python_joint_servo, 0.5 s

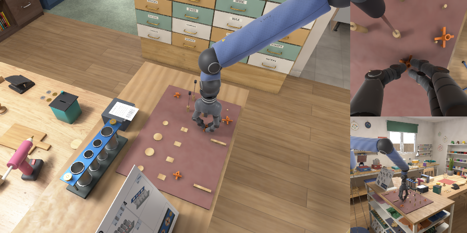R joints 89 49 -124 100 -60 -7 -64, 681 -389 41, -4 -6 -100, -91 -41 6, 5, tips 0 -17 177, 15 13 179, -15 10 178. Torso joints 933. Base. Camera 366 212 909, 41 -49 -77, -75 -66 2
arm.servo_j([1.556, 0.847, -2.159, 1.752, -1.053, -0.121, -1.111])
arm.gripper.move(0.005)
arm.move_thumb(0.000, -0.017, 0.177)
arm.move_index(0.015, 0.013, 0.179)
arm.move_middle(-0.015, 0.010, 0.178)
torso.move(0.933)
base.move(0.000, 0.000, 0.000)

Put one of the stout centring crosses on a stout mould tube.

arm.servo_j([1.575, 0.855, -2.152, 1.770, -1.074, -0.114, -1.102])
arm.gripper.move(0.000)
arm.move_thumb(0.000, -0.010, 0.175)
arm.move_index(0.015, 0.007, 0.177)
arm.move_middle(-0.015, 0.008, 0.177)
